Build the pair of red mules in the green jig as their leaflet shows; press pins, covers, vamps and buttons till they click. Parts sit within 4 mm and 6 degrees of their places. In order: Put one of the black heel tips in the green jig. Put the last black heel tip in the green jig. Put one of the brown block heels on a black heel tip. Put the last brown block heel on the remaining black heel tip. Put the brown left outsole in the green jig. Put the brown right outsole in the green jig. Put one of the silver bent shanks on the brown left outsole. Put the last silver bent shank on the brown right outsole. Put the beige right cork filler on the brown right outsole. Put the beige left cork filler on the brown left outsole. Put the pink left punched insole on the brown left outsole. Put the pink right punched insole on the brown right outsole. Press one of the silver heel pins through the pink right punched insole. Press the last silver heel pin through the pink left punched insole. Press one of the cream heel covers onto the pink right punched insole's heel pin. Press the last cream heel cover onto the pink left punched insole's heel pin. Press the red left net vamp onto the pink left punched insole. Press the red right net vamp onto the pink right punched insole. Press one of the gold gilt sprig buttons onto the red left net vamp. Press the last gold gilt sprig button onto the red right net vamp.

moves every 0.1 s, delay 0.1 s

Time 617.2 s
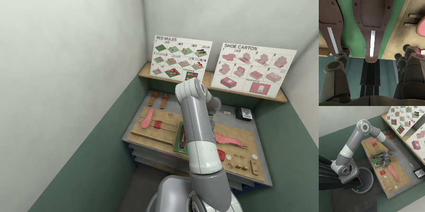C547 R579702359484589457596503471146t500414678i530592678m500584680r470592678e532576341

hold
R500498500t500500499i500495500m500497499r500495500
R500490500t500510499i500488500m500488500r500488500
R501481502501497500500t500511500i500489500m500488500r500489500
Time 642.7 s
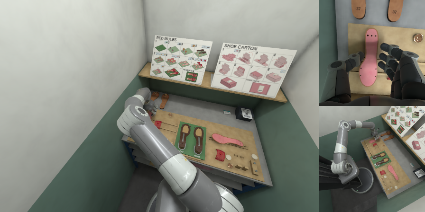C547 R480704426508596527596500473042t500466676i530531678m500532678r470531678e477593320

R500519500
R500516499
R500510500
R500505500
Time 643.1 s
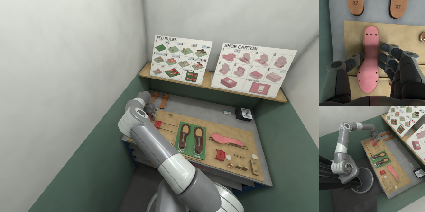C547 R480711426508596528596500472042t500466676i530531678m500532678r470531678e477597320

hold
hold
Rt500508500i500491500m500491500r500491500
R500500500500500499500t500512500i500488500m500487500r500488500
Rt500512500i500488500m500487500r500488500
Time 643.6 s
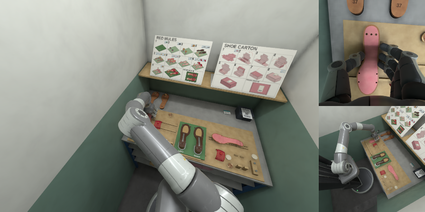C547 R480711426508596528596500472030t500472676i530525678m500525678r470525678e476597320

R500500500500500500500t500510500i500494500m500494500r500494500
Rt500497500i500495500m500495500r500495500
Rt500504499i500497499m500497499r500497499
Rt500508497i500495498m500494498r500495498
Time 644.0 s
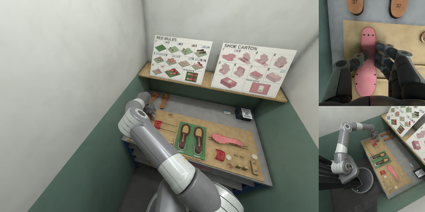C547 R480711426508596528596500472017t500477676i530518678m500517678r470518678e476597320

Rt500513496i500494498m500494498r500494498
hold
Rt500506498m500497499r500496499
Rt500494503i500504501m500504501r500503501
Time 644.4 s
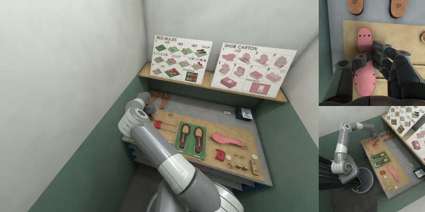C547 R480711426508596528596500472000t500489672i530512676m500511676r470512676e477597320

Ri500504502m500505502
hold
hold
hold
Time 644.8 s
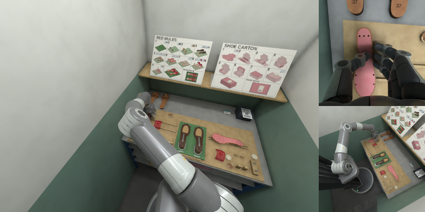C547 R480711426508596528596500472010t500482675i530516678m500516678r470516678e477597320

hold
hold
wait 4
Rt500491501i500509500m500509500r500509501
Rt500484501i500516500m500516500r500516501
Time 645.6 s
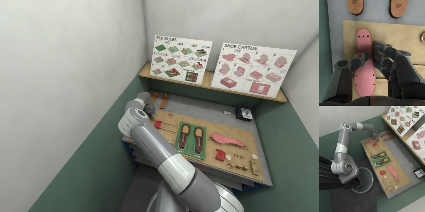C547 R480711426508596528596500472011t500482675i530516678m500516678r470516678e477597320

Rt500486500r500514500
hold
hold
hold
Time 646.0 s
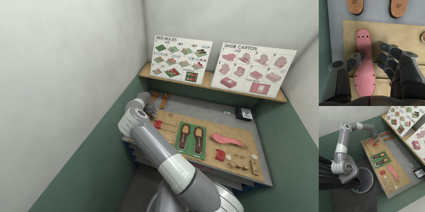C547 R480711426508596528596500472039t500468676i530531678m500531678r470531678e477597320

hold
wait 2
R500494500
R500487500
R500482499
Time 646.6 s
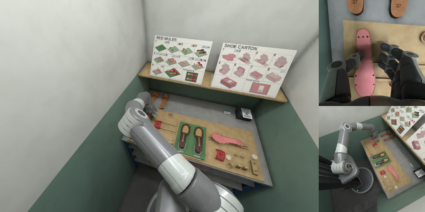C547 R480709426508596528596500472042t500466676i530532678m500532678r470532678e477595320

R500481499
R500484500
R501489500
hold
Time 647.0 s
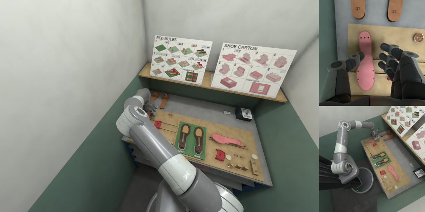C547 R480702426508596528596500472042t500466676i530532678m500532678r470532678e477591318

hold
R500500501
hold
R499500500
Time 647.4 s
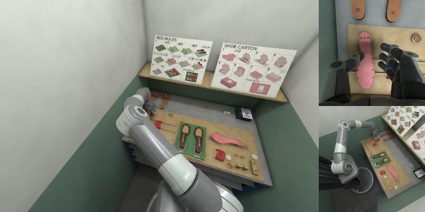C547 R480701426508596528596500472042t500466676i530532678m500532678r470532678e477591318

R495501500497497501500
R490503501494495501500
R490508502494494501500
R491512502495495501500
